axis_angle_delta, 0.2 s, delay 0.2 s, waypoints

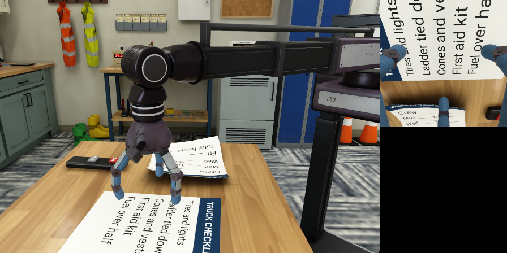R 855 -138 962, -3 -3 -100, 16 -99 2, 111, tips 0 -64 147, 55 32 146, -55 32 147. Camera 1148 289 1260, -65 -69 -31, -73 68 1

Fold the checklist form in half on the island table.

position: -0.1 0.4 0.0; rotation: 0.08 0.13 0.99 0.6; gripper: 11.4; index: 0.0 0.0 0.1; middle: -0.6 0.4 -0.1
